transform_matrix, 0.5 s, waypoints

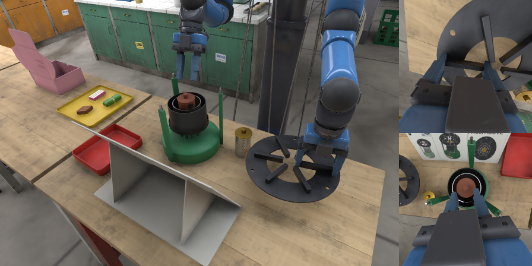R 496 -121 268, 48 11 -87, 22 -97 0, 36. L 526 305 109, 0 1 -100, 18 -98 -1, 82. Base. Camera 1068 314 639, -62 -44 -65, -53 85 -7
right matrix: 0.846 0.224 0.484 0.496 0.193 -0.975 0.114 -0.121 0.497 -0.003 -0.867 0.268; gripper: 0.036
left matrix: 0.983 0.183 -0.001 0.526 0.183 -0.983 0.005 0.305 0.000 -0.005 -1.000 0.109; gripper: 0.082
base: 0.000 0.000 0.000

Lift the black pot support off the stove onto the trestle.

right matrix: 0.846 0.224 0.485 0.496 0.193 -0.975 0.114 -0.121 0.498 -0.003 -0.867 0.269
left matrix: 0.955 0.296 0.005 0.505 0.296 -0.955 -0.002 0.336 0.004 0.004 -1.000 0.051; gripper: 0.072
